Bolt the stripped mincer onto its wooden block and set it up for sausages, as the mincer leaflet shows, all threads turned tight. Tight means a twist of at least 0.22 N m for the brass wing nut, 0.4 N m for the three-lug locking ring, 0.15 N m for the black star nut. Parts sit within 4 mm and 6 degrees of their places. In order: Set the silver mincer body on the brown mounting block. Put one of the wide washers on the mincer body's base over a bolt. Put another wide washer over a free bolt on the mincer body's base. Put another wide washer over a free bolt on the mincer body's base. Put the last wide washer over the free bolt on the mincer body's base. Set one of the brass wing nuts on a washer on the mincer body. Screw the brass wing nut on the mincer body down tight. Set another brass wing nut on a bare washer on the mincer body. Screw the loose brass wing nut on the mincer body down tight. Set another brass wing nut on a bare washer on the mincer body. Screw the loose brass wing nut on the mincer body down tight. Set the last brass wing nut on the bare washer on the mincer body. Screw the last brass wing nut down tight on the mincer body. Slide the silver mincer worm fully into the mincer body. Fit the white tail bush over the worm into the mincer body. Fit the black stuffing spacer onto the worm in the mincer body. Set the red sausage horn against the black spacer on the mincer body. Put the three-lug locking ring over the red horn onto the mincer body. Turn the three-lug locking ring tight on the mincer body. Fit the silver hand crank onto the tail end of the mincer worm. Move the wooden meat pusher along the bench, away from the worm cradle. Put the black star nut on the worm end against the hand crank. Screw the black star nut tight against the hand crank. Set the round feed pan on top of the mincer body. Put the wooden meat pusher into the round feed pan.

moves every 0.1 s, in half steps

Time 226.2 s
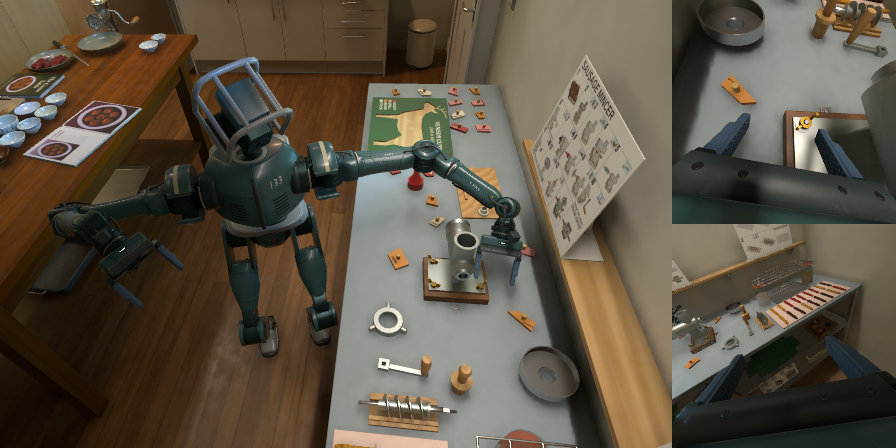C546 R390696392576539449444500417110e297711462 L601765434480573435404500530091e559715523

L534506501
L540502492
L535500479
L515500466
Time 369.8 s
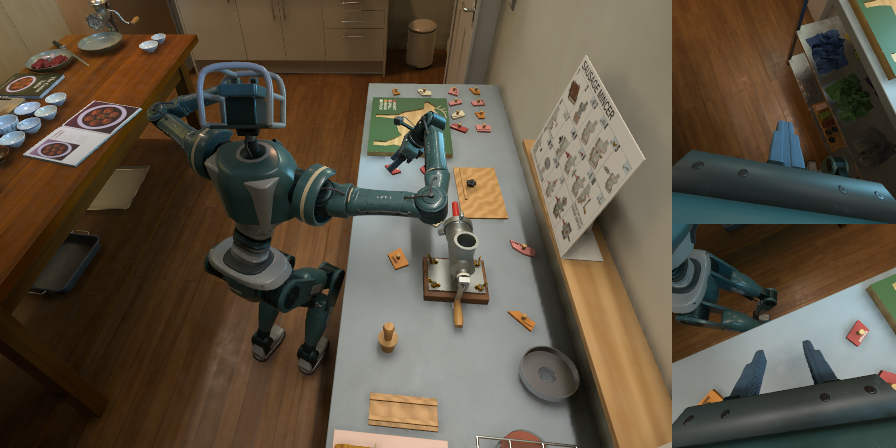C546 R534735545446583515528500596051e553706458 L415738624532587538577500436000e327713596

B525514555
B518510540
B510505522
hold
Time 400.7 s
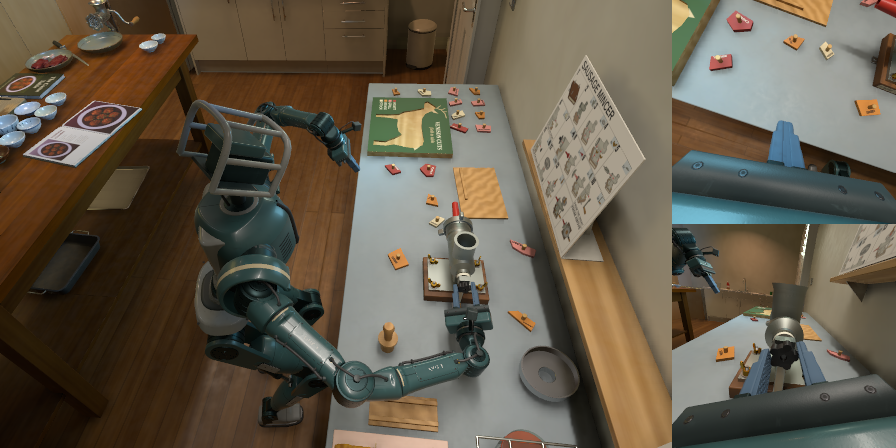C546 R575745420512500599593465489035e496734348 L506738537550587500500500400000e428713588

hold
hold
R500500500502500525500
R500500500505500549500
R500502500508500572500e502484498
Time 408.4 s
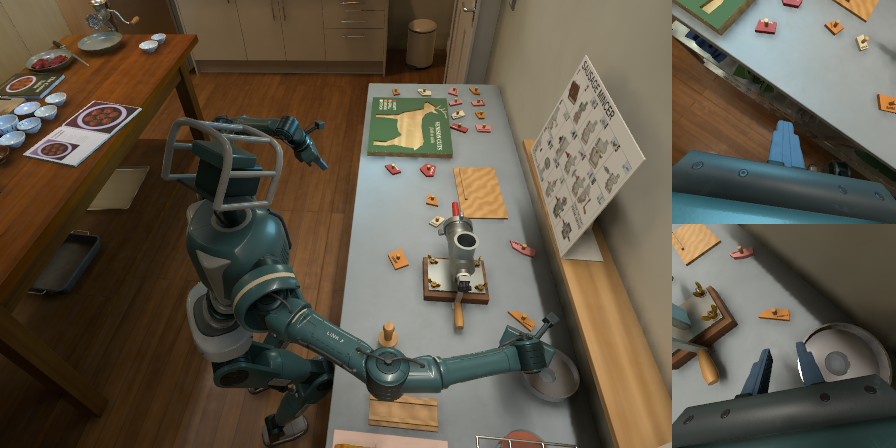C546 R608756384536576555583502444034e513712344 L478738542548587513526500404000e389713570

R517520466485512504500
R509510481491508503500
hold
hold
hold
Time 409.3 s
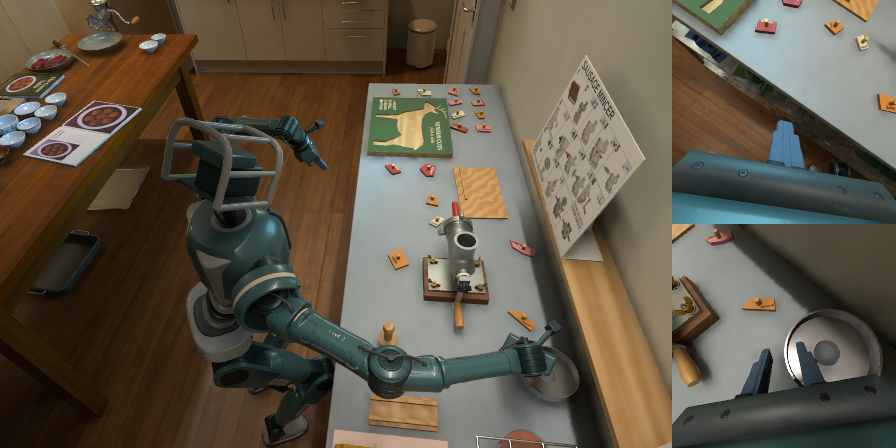C546 R610762380537579549580500440034e515713346 L478738542548587513526500404000e389713570

R498546502
R498544502500498500500
R498534500
R498518500
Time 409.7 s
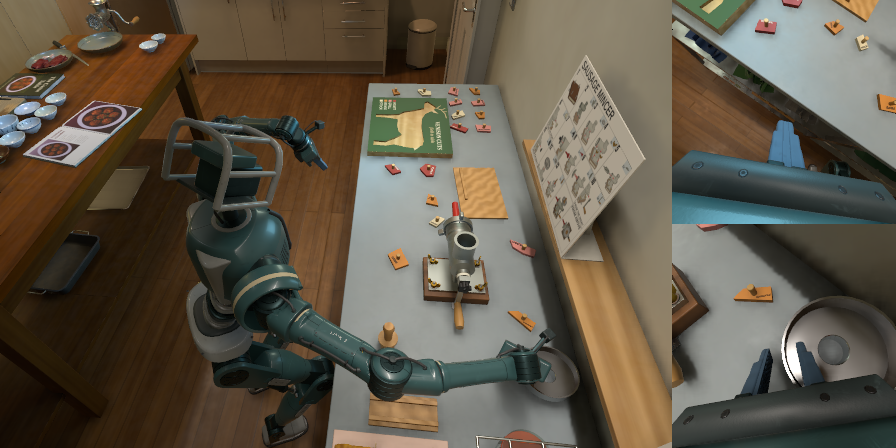C546 R609771380537579549580500440034e515717346 L478738542548587513526500404000e389713570

hold
R500500500
hold
R500500500500500500466
Re502492500
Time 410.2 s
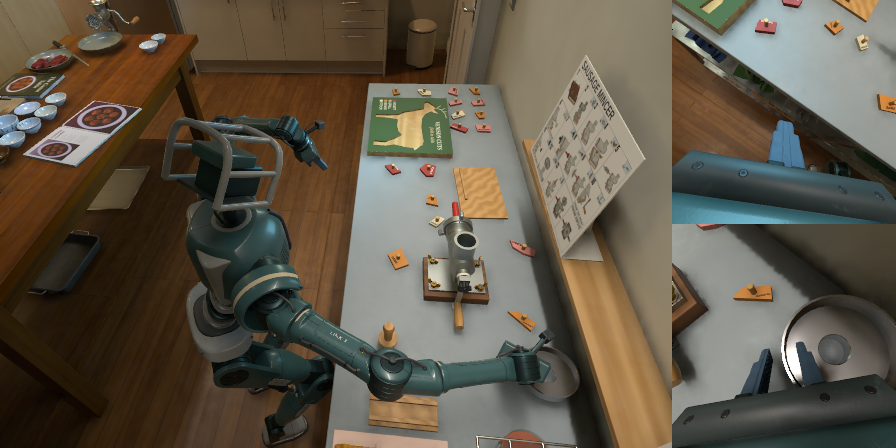C546 R609771380537579549580500440031e515717346 L478738542548587513526500404000e389713570

hold
hold
hold
hold
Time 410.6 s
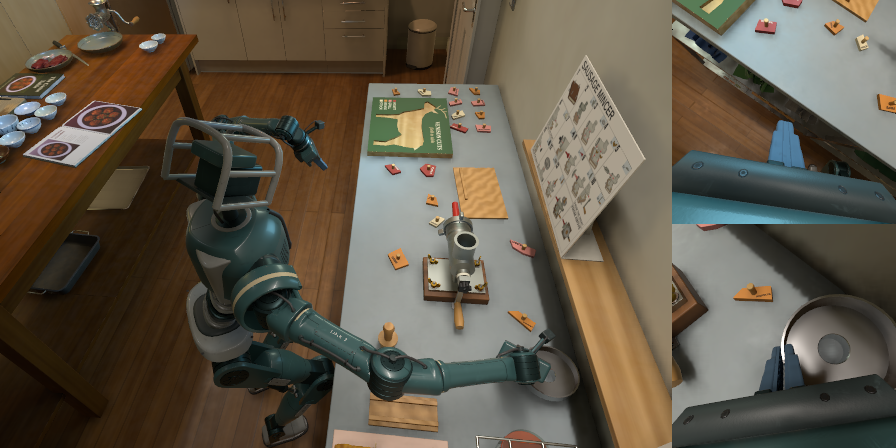C546 R609771380537579549580500440005e515716346 L478738542548587513526500404000e389713570

hold
hold
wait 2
R500478500
R497450504498500498500
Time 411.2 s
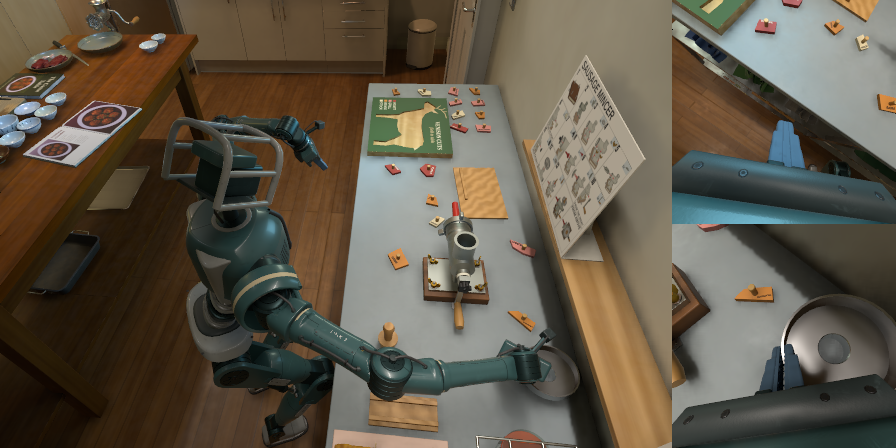C546 R609768380536579549580500440004e515716346 L478738542548587513526500404000e389713570

R488418512493498491500
R474400524490496486500
R460398539487492482500
R452406553485486482500
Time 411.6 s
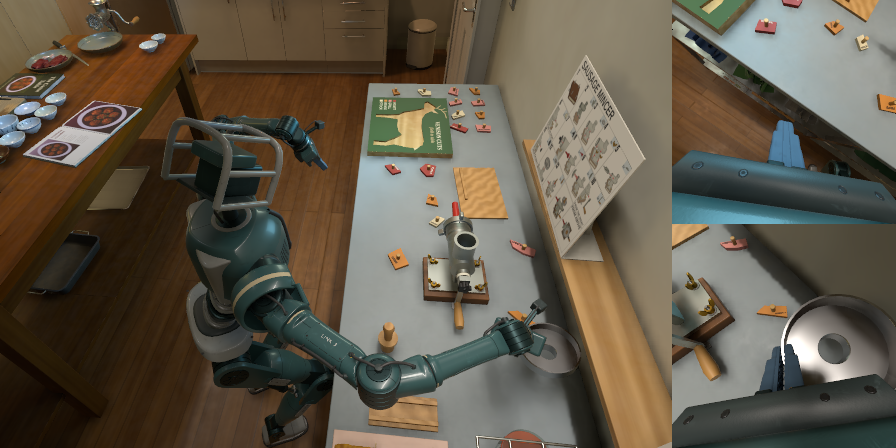C546 R603749387543579545582487444004e509708339 L478738542548587513526500404000e389713570

R449412571488480488500
R451418582492474501500
R455424586497468510500e523460536
R455424588500464514500
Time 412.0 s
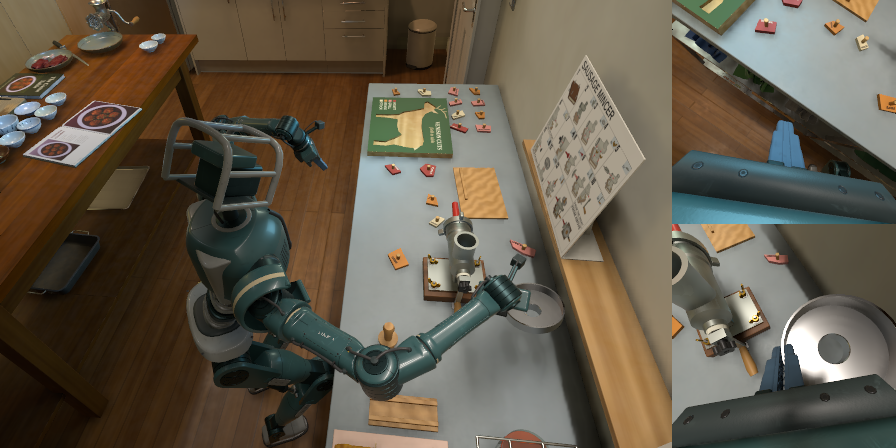C546 R592732404532582548592487462004e509701340 L478738542548587513526500404000e389713570

R451422586502460514500
R445422583504458515500
R445424573506458513500
R448430561509460509500
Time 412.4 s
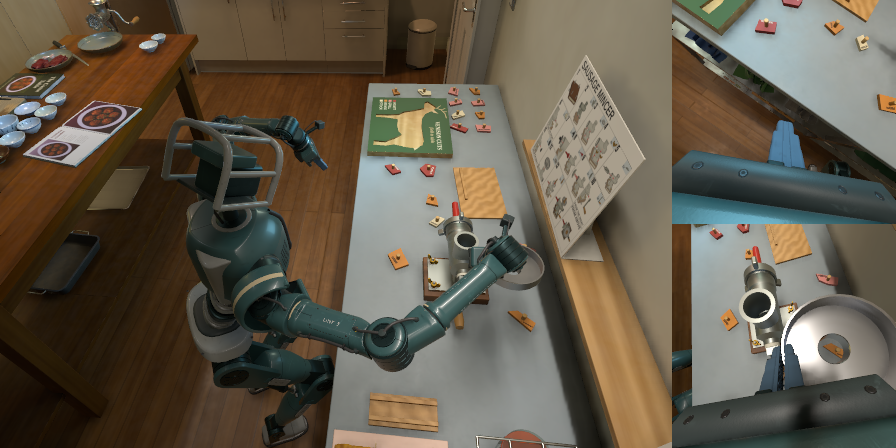C546 R581716420507582557600497491004e515695351 L478738542548587513526500404000e389713570

R457446544509468507500
R469464530507478505500
R486480514504488503500
hold
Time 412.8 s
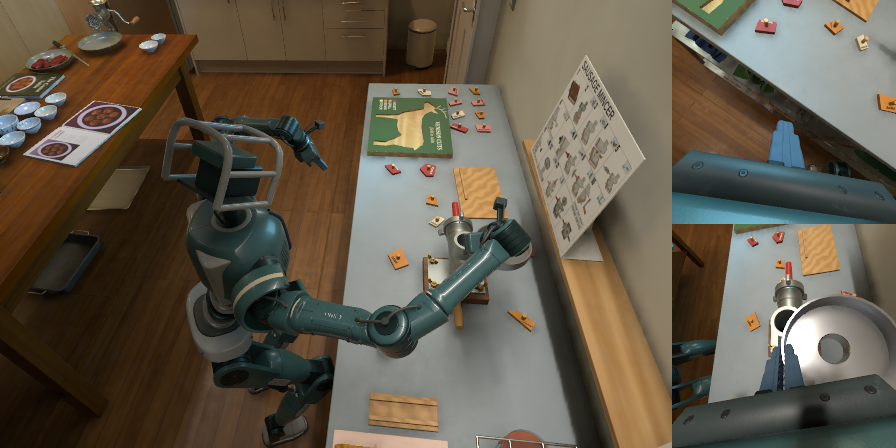C546 R575709425496580560600501506004e517692357 L478738542548587513526500404000e389713570

R500498500
hold
hold
R488500514502500498500
R473500530
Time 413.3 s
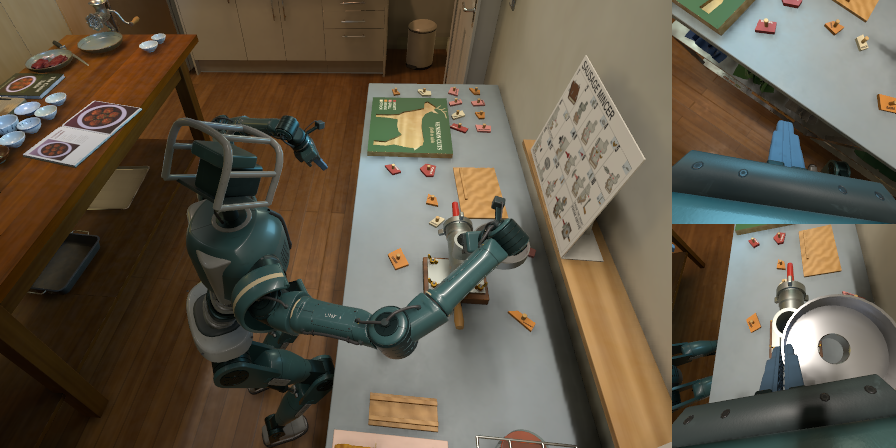C546 R574710427496579561600501506004e517692356 L478738542548587513526500404000e389713570

R461498545503500496500
R456498550e493492491
R454500554e495490495
R454502552502500498500e498496498
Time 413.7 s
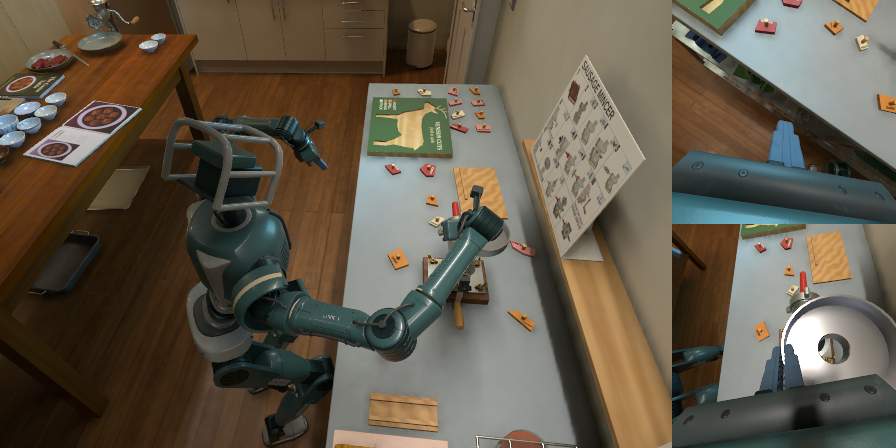C546 R564710438497579561600500506004e516691355 L478738542548587513526500404000e389713570

R464508539e499502496
R476516525e499504496
R490520513e501506496
R497520504e501506496
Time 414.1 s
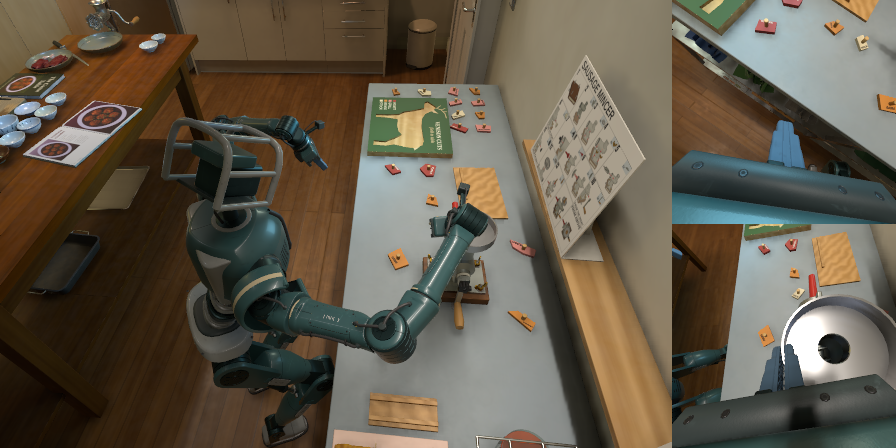C546 R560713443497578562600500505004e515692354 L478738542548587513526500404000e389713570

R500516500
R500514498
R500508500
hold
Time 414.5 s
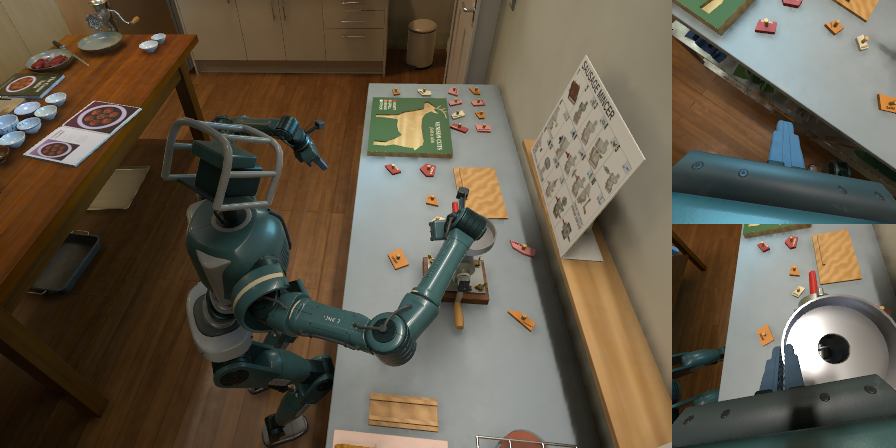C546 R560716443497578562600500505004e515693353 L478738542548587513526500404000e389713570

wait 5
R500496500
hold
hold
hold
R500510500
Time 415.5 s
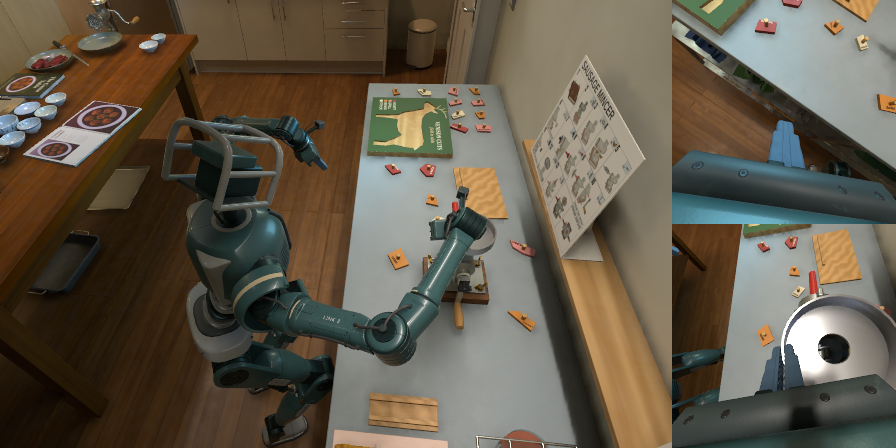C546 R560716443497578562600500505004e515693353 L478738542548587513526500404000e389713570

R500520500
R500522500502498498500
R500514500
R500506500
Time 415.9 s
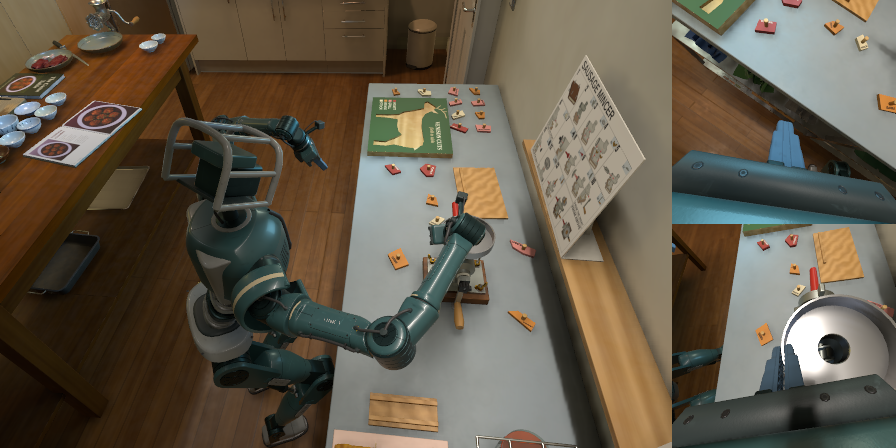C546 R560720443497578563600499506004e515695352 L478738542548587513526500404000e389713570

hold
hold
R500502500
R500504500
hold
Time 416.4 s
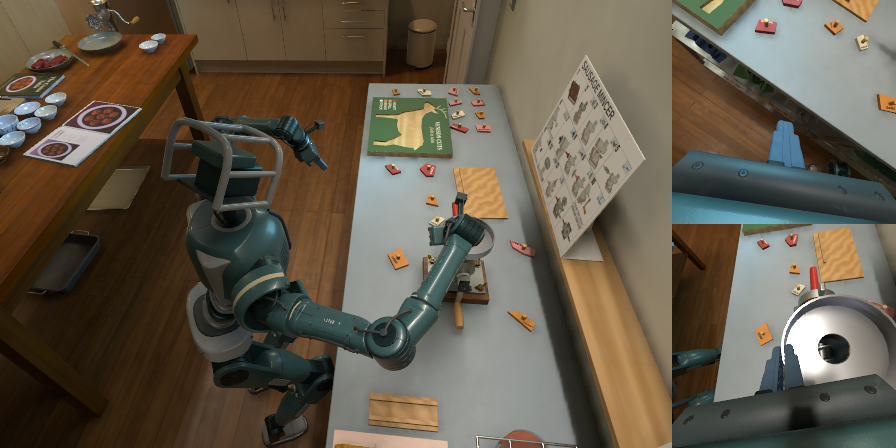C546 R560720443497578562600499506004e515695352 L478738542548587513526500404000e389713570

R502504500500500500500
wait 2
R500504500500500502522
R500502500
hold
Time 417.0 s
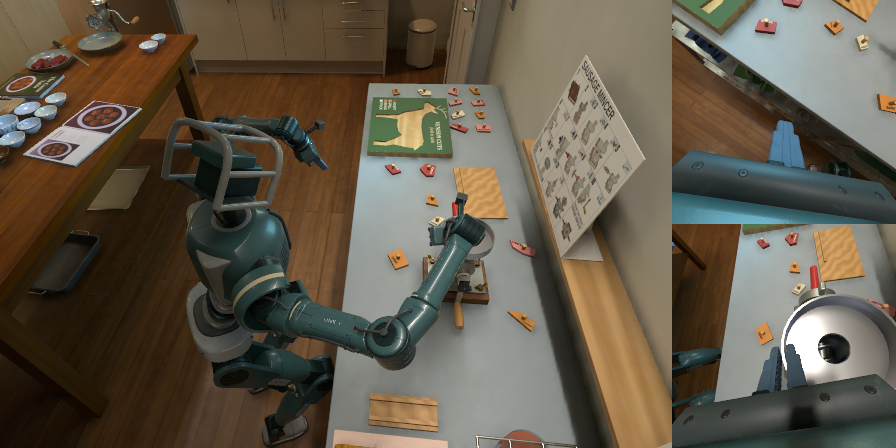C546 R560720443496578562600500506013e516695352 L478738542548587513526500404000e389713570

hold
hold
hold
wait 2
R500478498
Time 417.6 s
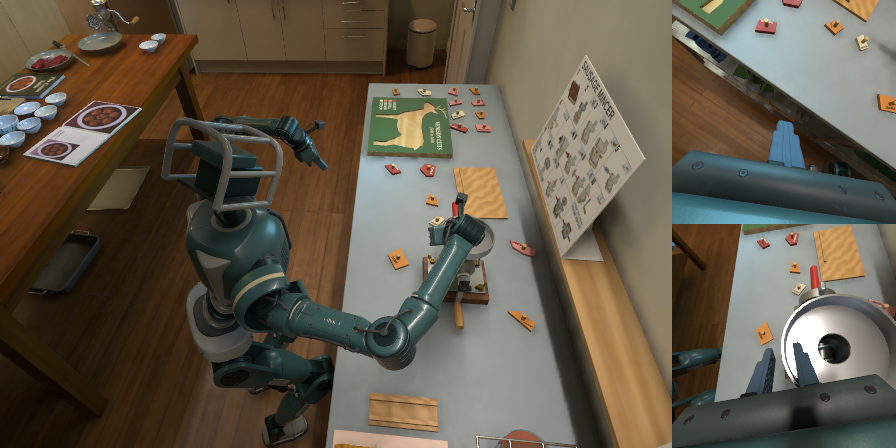C546 R560720443496578562600500506026e516695352 L478738542548587513526500404000e389713570

R497454495500498500534
R475438476503492505500
R454444453505482507500
R444482431506476501500
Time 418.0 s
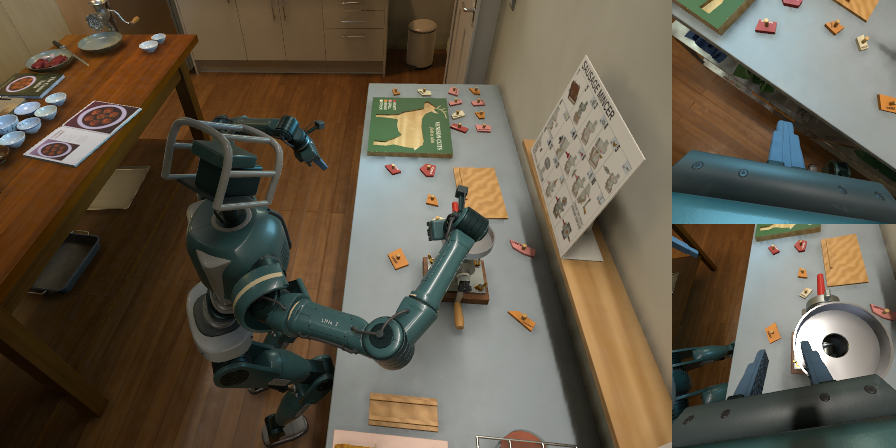C546 R555709438491577563599502512050e514694350 L478738542548587513526500404000e389713570

R443528423503472490500e458534427
R447564423501474480500e447542419
R452578428500476474500
R450582430497480479500
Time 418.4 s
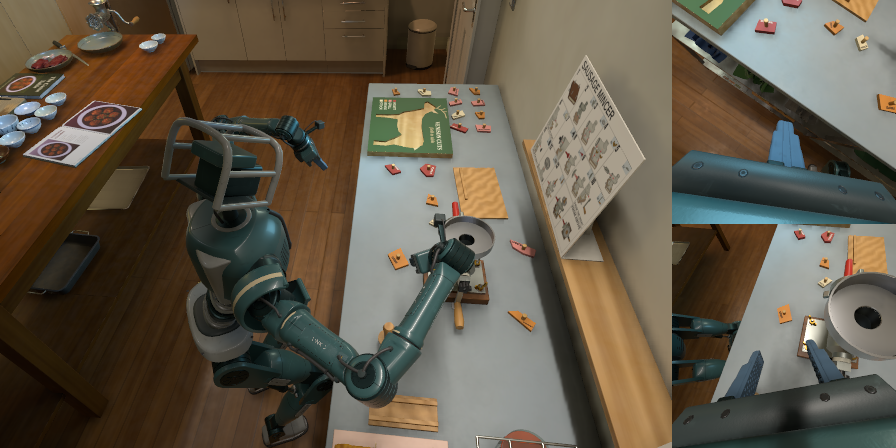C546 R544720422489577563595489530060e503702334 L478738542548587513526500404000e389713570

R444576429494484489500
R436570428492490501500
R430562427490494511500
R431554431490496515500
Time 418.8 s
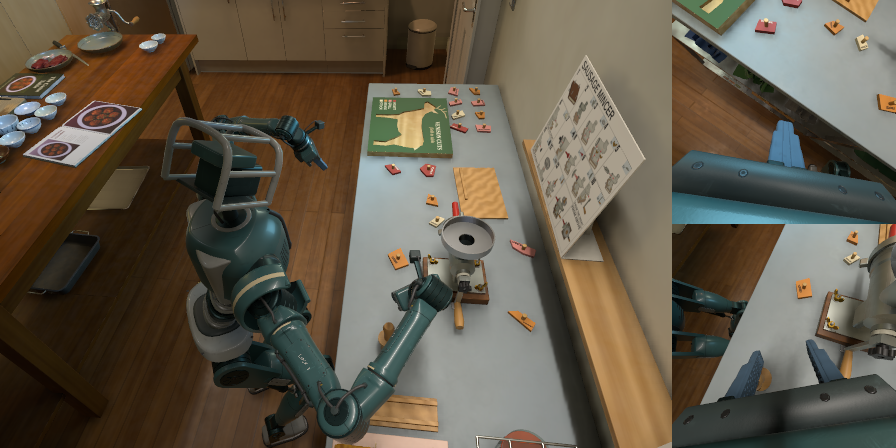C546 R531735407486580558592488538060e489712322 L478738542548587513526500404000e389713570

R438546440490498515500
R454534455492500513500
R468524469495500509500
R482512485497498506500
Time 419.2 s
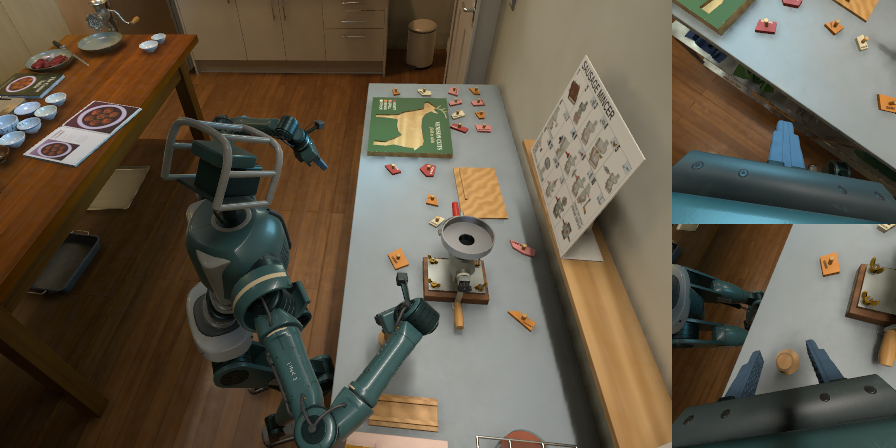C546 R520743397479582554592498539060e479716317 L478738542548587513526500404000e389713570

R495504495
hold
hold
hold
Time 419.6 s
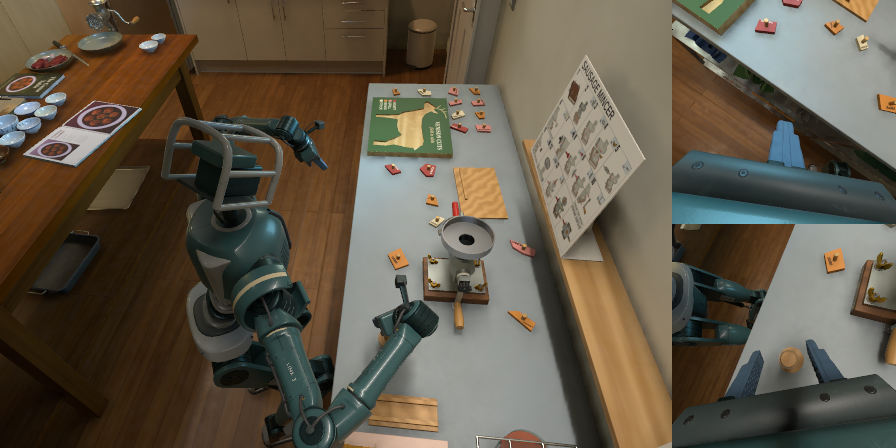C546 R520743396478582553592499540060e479717317 L478738542548587513526500404000e389713570

R500520500
R500540500
R500556500
R502558502
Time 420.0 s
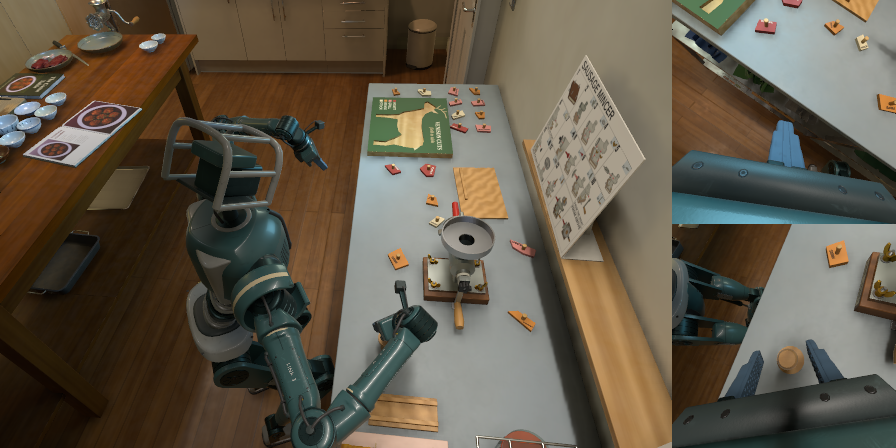C546 R520750396477582553592500540060e478717317 L478738542548587513526500404000e389713570

R502552502e494510501
R500542500
R500524500
hold
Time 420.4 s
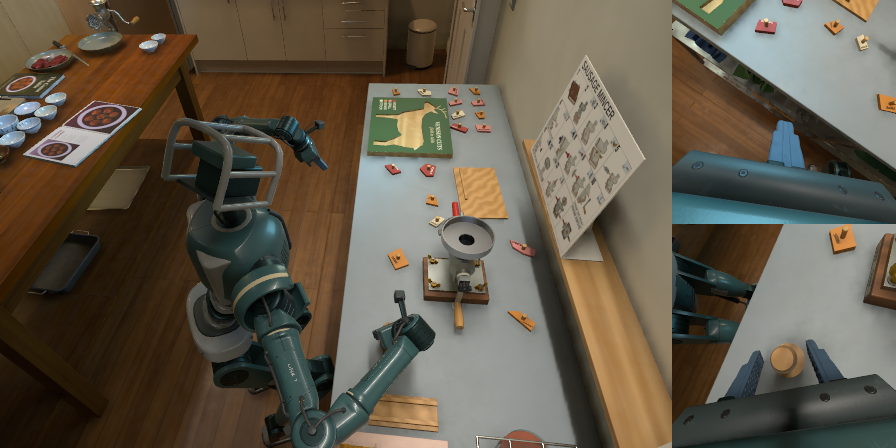C546 R520759396477582553592500540060e477718316 L478738542548587513526500404000e389713570

hold
R500500500500502500460
R500500500500502500460
R500500500500500500460
